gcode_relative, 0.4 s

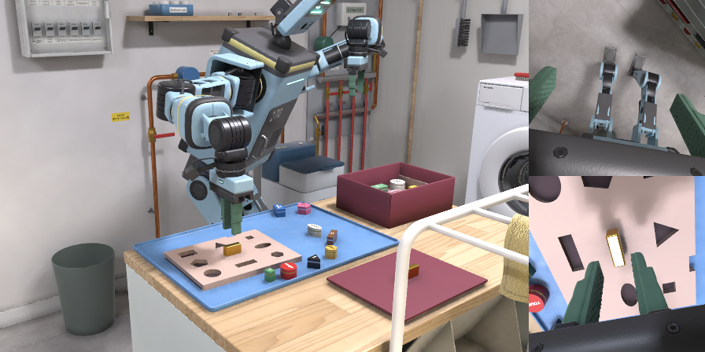R 291 -772 84, 0 0 -100, -83 55 0, 28. L 342 129 271, 0 0 -100, 0 -100 0, 110. Base. Camera 792 -1782 535, -37 88 -29, 92 39 0

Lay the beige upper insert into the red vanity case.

T1 G91 G1 X0.1 Y-1.1 Z-22.0
